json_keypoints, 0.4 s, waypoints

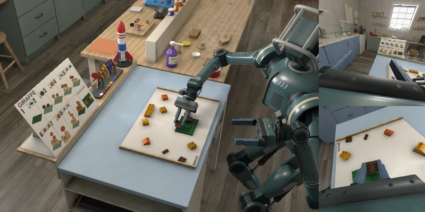R 530 -89 60, 44 65 -62, 83 -55 1, 30. L 412 364 397, 98 -18 -7, -19 -97 -13, 110. Base. Camera 785 1240 1221, -9 -78 -62, -99 10 2
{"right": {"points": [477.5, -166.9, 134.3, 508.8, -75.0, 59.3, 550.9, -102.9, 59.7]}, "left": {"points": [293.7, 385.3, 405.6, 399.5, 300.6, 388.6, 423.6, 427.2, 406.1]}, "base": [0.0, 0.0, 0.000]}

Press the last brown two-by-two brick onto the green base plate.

{"right": {"points": [451.3, -184.3, 122.7, 483.1, -95.2, 48.2, 501.2, -103.8, 48.3]}, "base": [-0.1, -0.1, 0.000]}
